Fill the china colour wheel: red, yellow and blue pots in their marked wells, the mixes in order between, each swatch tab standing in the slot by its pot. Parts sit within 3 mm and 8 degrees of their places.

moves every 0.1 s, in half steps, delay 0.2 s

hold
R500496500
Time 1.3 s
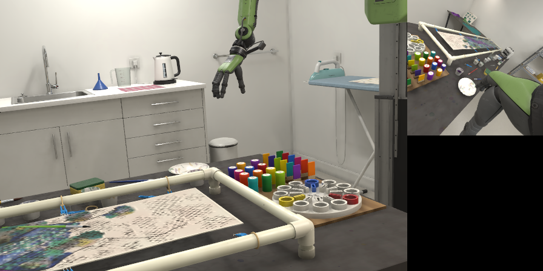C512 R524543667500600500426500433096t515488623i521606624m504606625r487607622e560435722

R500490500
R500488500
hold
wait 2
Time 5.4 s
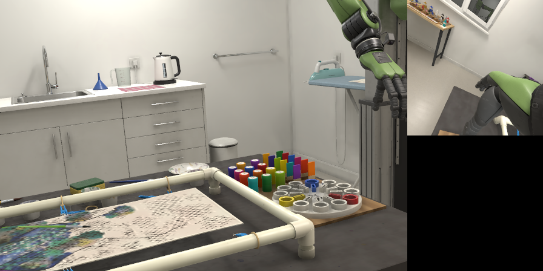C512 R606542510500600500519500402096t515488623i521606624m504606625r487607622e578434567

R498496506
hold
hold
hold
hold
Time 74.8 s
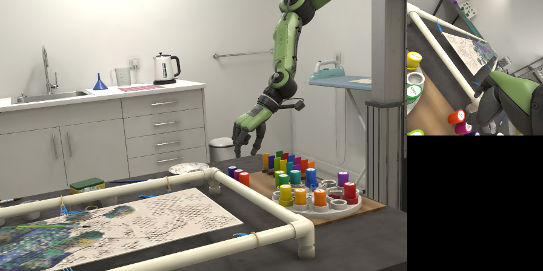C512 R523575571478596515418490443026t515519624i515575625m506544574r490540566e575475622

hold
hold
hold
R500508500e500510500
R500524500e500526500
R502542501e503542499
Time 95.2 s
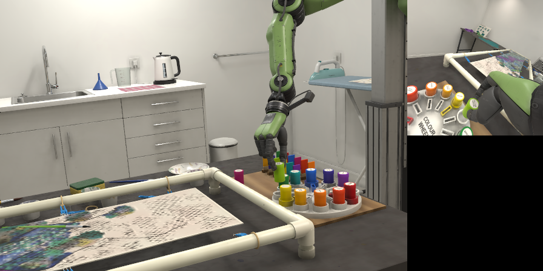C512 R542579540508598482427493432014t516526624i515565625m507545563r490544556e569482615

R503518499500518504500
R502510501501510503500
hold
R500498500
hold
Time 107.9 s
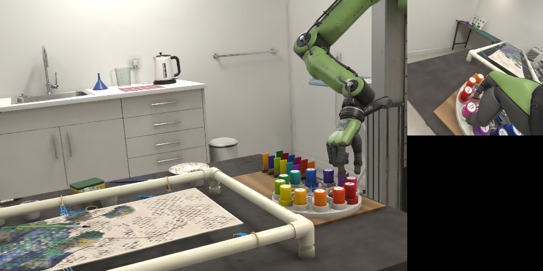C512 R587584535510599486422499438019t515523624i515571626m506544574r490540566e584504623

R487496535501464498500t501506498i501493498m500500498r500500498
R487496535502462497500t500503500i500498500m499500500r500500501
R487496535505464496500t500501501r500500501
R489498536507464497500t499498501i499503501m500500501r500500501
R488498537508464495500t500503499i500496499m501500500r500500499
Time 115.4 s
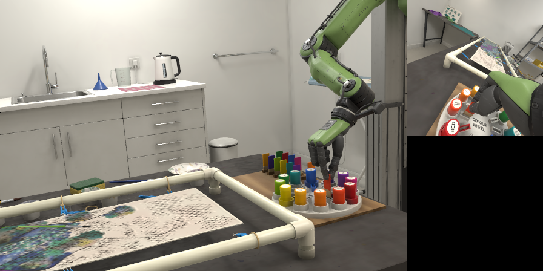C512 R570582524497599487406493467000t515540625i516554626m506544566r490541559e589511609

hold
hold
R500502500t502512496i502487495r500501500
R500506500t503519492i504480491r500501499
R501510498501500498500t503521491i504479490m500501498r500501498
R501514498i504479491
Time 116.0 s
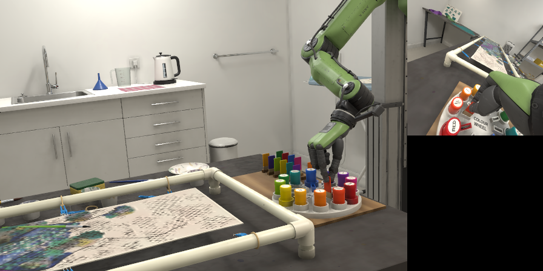C512 R571583524498599487406494467000t515540625i516553626m506544566r490542558e589511609

R498514499501500498500m500501498
R498514499501500498500r500501499
hold
hold
R499506502
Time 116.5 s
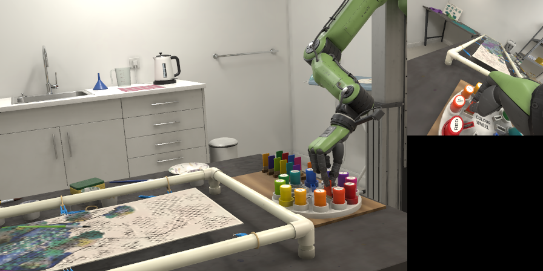C512 R571586524499599487406495467000t515541624i516553626m506545563r490543556e591513608

hold
Rt503515494i503484493
R497508501t501505498i501494498
R497510501t500499500i500501500
Rt500498500i500502500
R500504500t500497500i500503500
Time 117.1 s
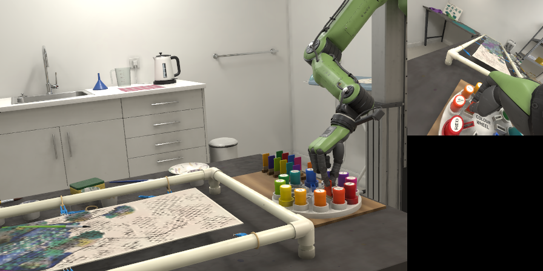C512 R571586524499599487406495466000t515540624i516554626m506545563r490543556e591513608

R500498500t500497500i499504500
R502494501t500494500i499507500m500499505r500498504
R500490500496494500500t500496500i499505500m500500504r500497506
R500486500493486500500m500500505r500497507
R497480508492476502500m500501504r500499505
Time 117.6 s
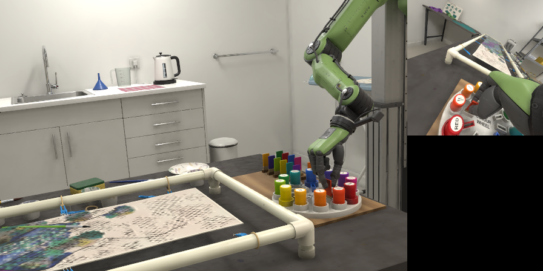C512 R571586524500599487406495466003t515534624i516560626m506545566r490542558e590513609

R497476515492470502500m500498505r500500504
R497478527494466501500m500499504
R497482534496464500500i500499499m500499503
R497488538499462497500
R497492538502462497500
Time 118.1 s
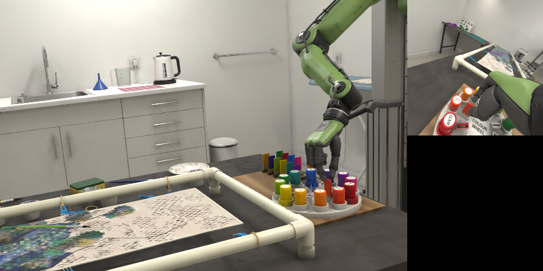C512 R570581527502598481417491445005t515533624i515562626m506544573r490540566e579500617

R498494539507464497500
R498496539508464495500
R498498539509464494500
R497500538510464492500
R498500537511466490500
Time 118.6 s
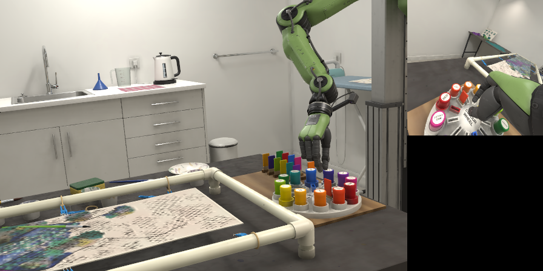C512 R570580538511599487440496420004t515533624i516561625m506544574r490540566e569482617

R495500537511466490500
R497500538511466490500
R496500540509466489500
R495500544508466491500
R494500551506466490500
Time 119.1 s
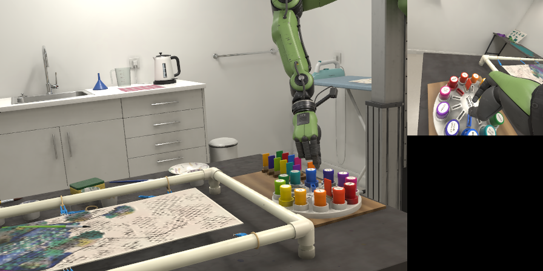C512 R569580548521598501468508406004t515533624i516561625m506544574r490540566e565471613

R495500556505464489500
R494500561503464488500
R494498565498464489500
R493498569495466490500
R496498573491466492500
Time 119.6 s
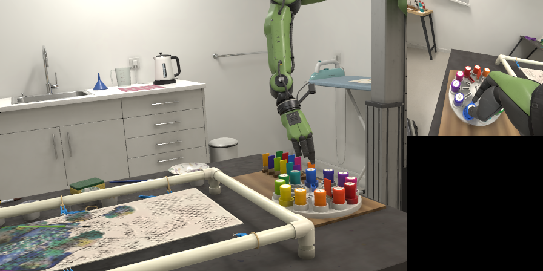C512 R568580563528595513500514401004t515533624i516561625m506544574r490540566e565469614

R497498572490466494500
R498498573486466496500
R498500573482466498500
R499508575481472504500
R501514572482476510500
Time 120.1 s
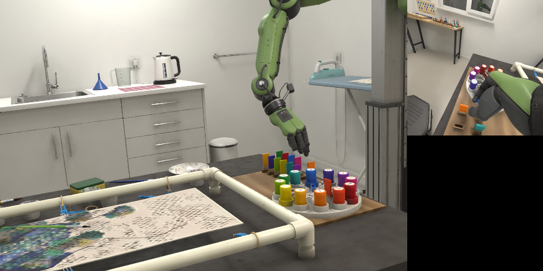C512 R567580581529595512531503405004t515533624i516561625m506544574r490540566e567472623

R502516552484482511500
R503514528488488511500
hold
R502502501
R501500498500500500500
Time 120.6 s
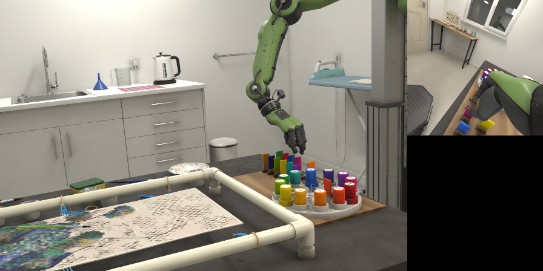C512 R567583594520598503548493412004t515533624i516561625m506544574r490540566e569475631

hold
R500502500t500504500i500498501
R502512501497504505500t500505500i500497501
R504524500496506509500t500505500i500495500
R504526500496506509500t500505500i501493500
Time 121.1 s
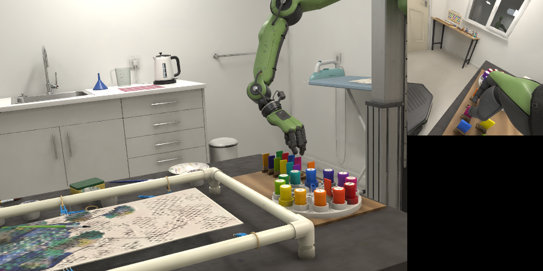C512 R567584594519598502547493412002t515534624i515560626m506544574r490540566e570476632

R504520500496504509500t500504500i501494500
R502512501t500505500i501494499
R500504500499502502500t500504499i501494498
Rt501507497i501492497m500500497r500500497
R500496500
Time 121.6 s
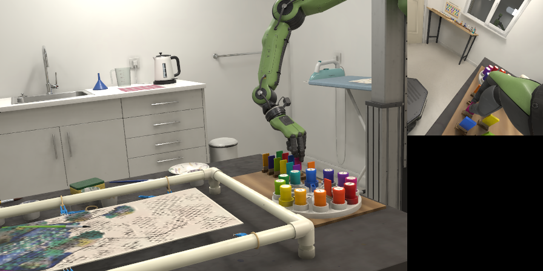C512 R567589594513599499545493411000t515539625i516554626m506544574r490540566e572479635

R497484498502498494500t501510497i501491497m500500497r500500497
R492468495504498486500t501509498m500500497r500500497
R485450486511496476500
R484436473514498471500m500500497r500500497
R489436443517502473500
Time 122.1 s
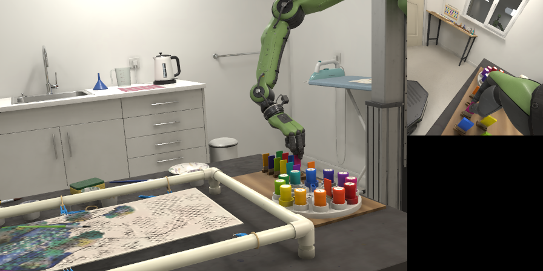C512 R566584594519598501544492411000t515539625i516554626m506544570r490540561e569475631

R499446416517506480500m500500497r500501498
R514466397518510490500
R520484392516516501500
R524496392512520508500
R528502397509522513500
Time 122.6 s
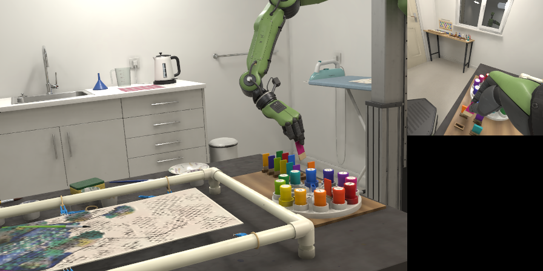C512 R566571575536592514539499408000t515539625i516554626m506544566r490541558e565467614

R530502402506524516500
R529502411501524517500
R528502420495524518500
R525500428491524518500
R523500439487526516500
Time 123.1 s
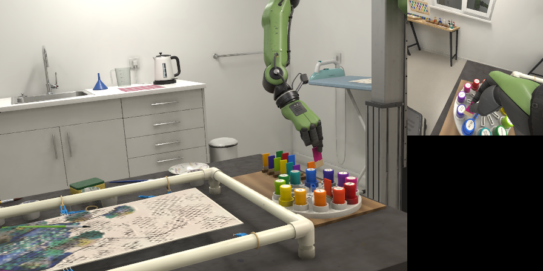C512 R573571549527595513519508402000t515539625i516554626m506544566r490541558e564464604

R521502449485528516500
R518510464483530515500
R514516478485530512500
R510520492489526510500
R506520499493518507500
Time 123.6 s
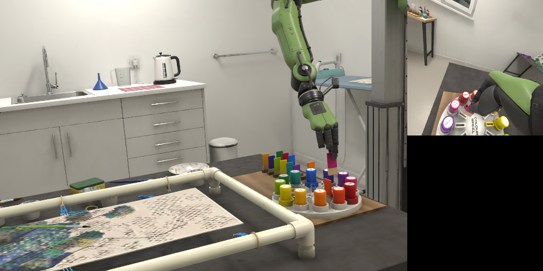C512 R578573535515599496493497400000t515539625i516554626m506544566r490541558e566472610

R503514499498510503500
hold
R501500498
hold
Rt502509497i501492498m500501500r500501500
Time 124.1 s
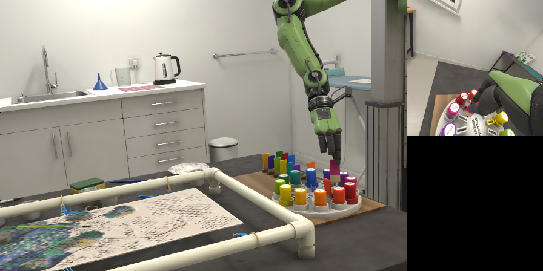C512 R579576535510599491482493402000t515539625i516554626m506544566r490541558e568478614

hold
hold
hold
hold
R501496503
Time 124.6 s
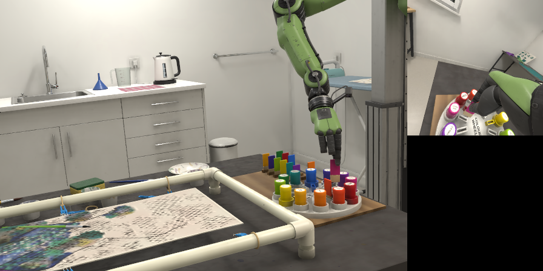C512 R579576535510599491482493402000t515539625i516554626m506545566r490542558e568478614

hold
R502496501
hold
hold
hold
R500504500e498502496
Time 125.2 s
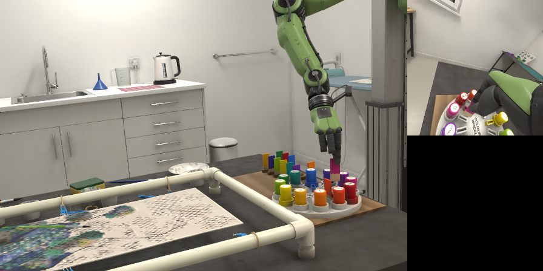C512 R579575535510599491482493402000t515539625i516554626m506545566r490542558e568478614

R500518500e498516496
R500534500e499532497
R500540500e499538497
R501534498e498532496
R501518498500500500500e498518496
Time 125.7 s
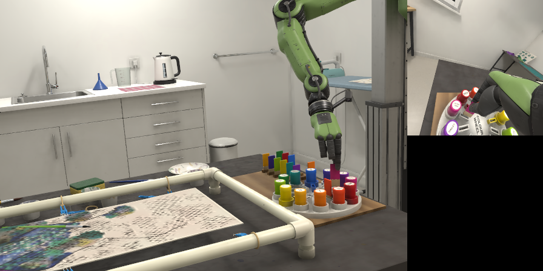C512 R579581535510599491482493402000t515539625i516554626m506545566r490542558e568483614

hold
hold
hold
hold
R499502502
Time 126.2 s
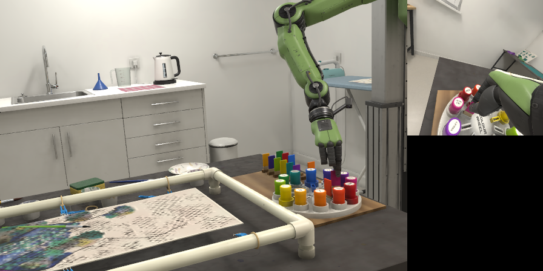C512 R579583535510599492482494402000t515539625i516554626m506545566r490542558e567486614

R501504503t503515495i502487496
R501508503497500501500t504521491i504481492
R499512502t504523490i504479491m500500498r500500499
R499514502497502501500r500501498
R499514502497502501500t503521491i504478491m500500498
hold
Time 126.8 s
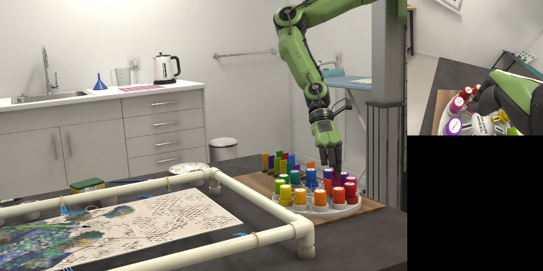C512 R579585535510599490482492402000t516541624i516554626m506545565r490542558e569489616

R499506502
hold
hold
Rt502516494i502483493
R499502502t501505498i501494498
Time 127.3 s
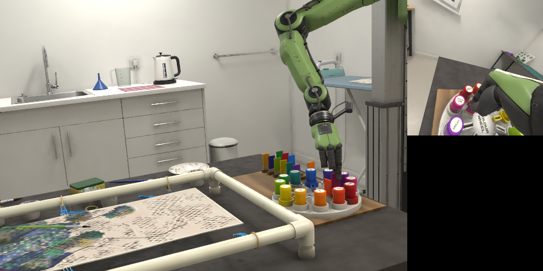C512 R579586535510599489481491402000t516541624i517554626m506545563r490543556e570491617

Rt500499500i500501500
Rt500498500i500502500
R500500500t500497500i500503500
R500496500500498500500t500496500i500504500
R501490498501492498500t500493500i499507499m500500502r500498504
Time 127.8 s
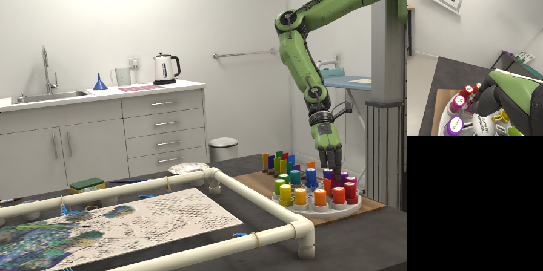C512 R579586535510599489481491402000t515539624i516556626m506545563r490543556e570490617

R498486499501486498500t500495500i499505499m500499507r500499505
R496482502503478495500i499502499m500499505r500499505
R495480508505472492500r500499505
R490480515508470491500i500499500m500499504r500499504
R482484524511468490500r500499503
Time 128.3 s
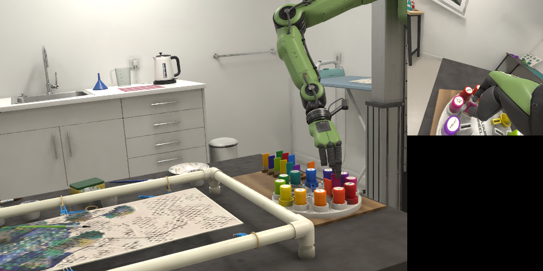C512 R579583535514599492493493400005t515533624i515562625m506544569r490542562e566482612

R477490540511468490500
R474494552511468490500m500500502
R469496563511470490500m500501502r500500501
R466496571508470491500
R464496579501470491500
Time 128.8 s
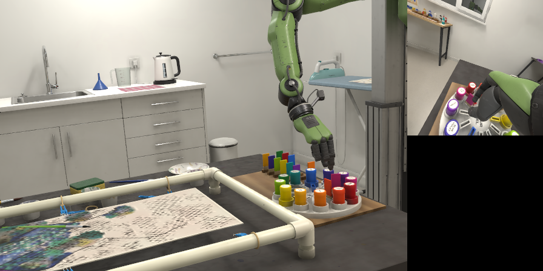C512 R574580545522597506522501402004t515532624i515562625m507543573r490540565e564474605

R462498585497470493500
R461506589491474499500
R466512585486478503500
R479518562487486506500
R490518534488494507500
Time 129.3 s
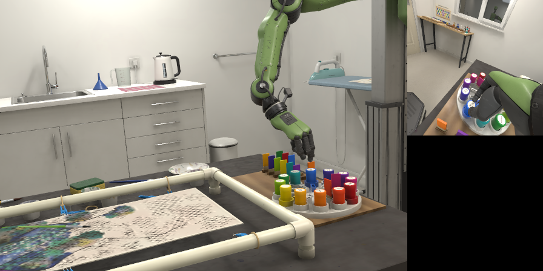C512 R564580567524597509545497411005t515532624i515561625m507543574r490540566e565476613

R497512512492498505500
R501506503
hold
hold
hold
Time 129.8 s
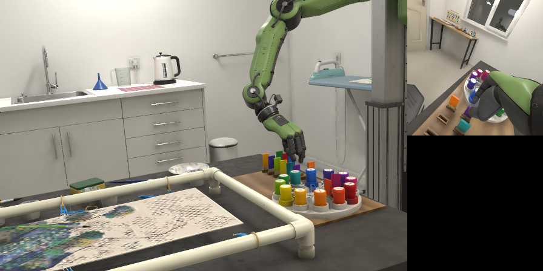C512 R562584573520598503550492414005t515532624i515561625m507543574r490540566e566479618

hold
hold
R501500498
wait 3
R502512501497504505500t500505500i501495500
R502524501496506509500
R503526502495506511500t500505500i501495500
R502520501496504509500t500504500i500495500
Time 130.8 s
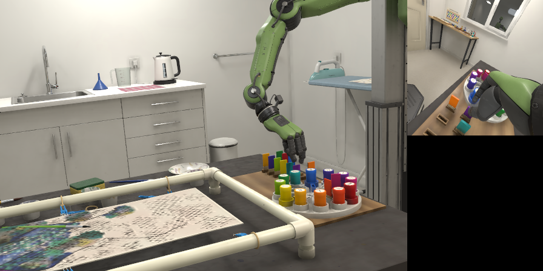C512 R562585573518598502548493413001t515535624i516559626m507543574r490540566e566480619

R503512499t500504500i500495500
hold
Rt500504498i501496498m500500499r500500499
R498498499t500506497i501493497m500500497r500500497
R497486498503498495500i501494497
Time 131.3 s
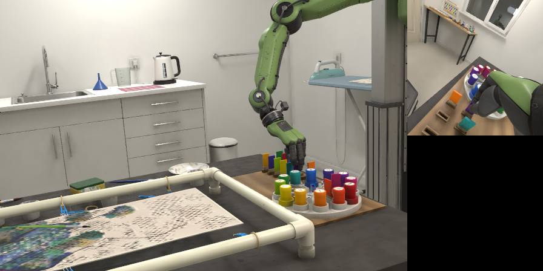C512 R562589573513599499547493412000t515538625i516555626m507543574r490540566e567482621

R493470496506494490500t500508498i501493498m500500497r500500497
R490450489513488484500m500500497r500500497
R491434480516486479500m500500497r500500497
R502430456516488479500
R516436434515492481500i501492497m500500497r500501498
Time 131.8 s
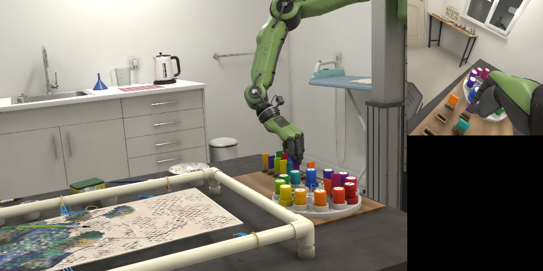C512 R561581572521598506551495414000t515540624i516554626m507544569r490541561e565476613

R531452418509496489500
R543472411503502495500
R551492414495508504500
R552508424492512509500
R545522441489514514500
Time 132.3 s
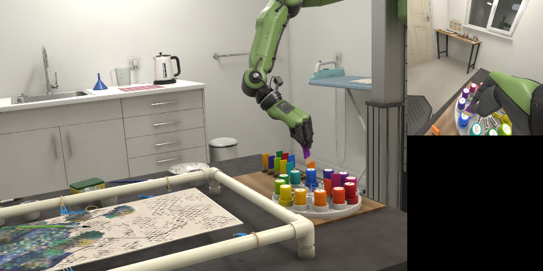C512 R568569553531594515553496416000t515539624i516554626m507544566r490541559e564469599

R537530462486518515500
R526538481487520516500
R519540496489520517500
R513534501493516515500
R509524501495512511500
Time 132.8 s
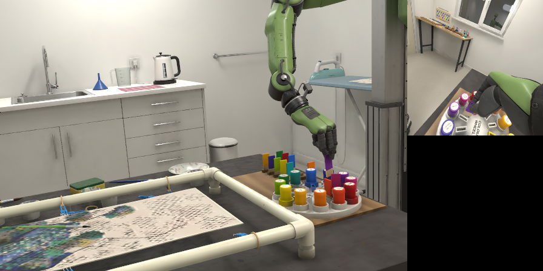C512 R577576542519598502541494409000t515539624i516554626m507544566r490542559e564473604

hold
R500504500499502502500
Rt502507498i501493498m500501499r500501499
hold
R502500501500502500500
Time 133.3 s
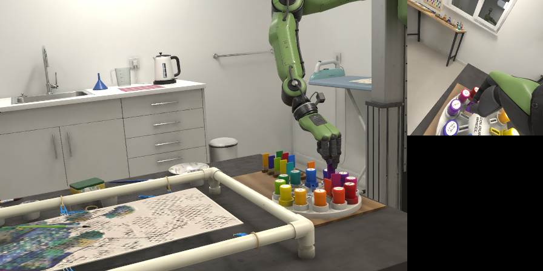C512 R578580542513599498535494406000t515539624i516554626m507544566r490542559e565476607

R502504501500506500500
R502510501498510499500
R502514504496508500500
R501514506493506503500
R502510504
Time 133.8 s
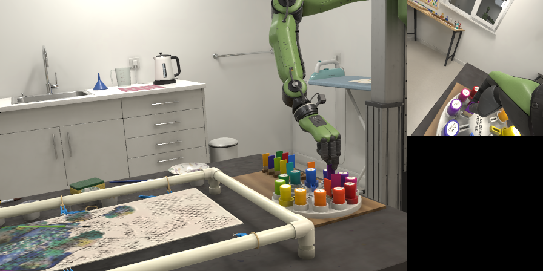C512 R578581542513599497530493405000t515539624i516554626m507545565r490542558e565479610

hold
hold
hold
R500502500500500500500t502512496i502488495
R500506500t503518493i504481492
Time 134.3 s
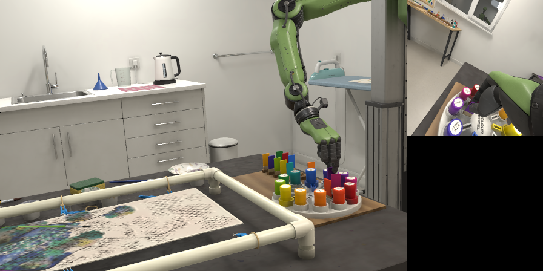C512 R579583542512599494528491405000t515539624i516554626m507545565r490542558e566481612

R500510500496502502500t503520492i504480491m500500499r500500499
R500512500493504503500m500500498r500500498
R501512503493504503500t503520492
R501512503494504501500
hold
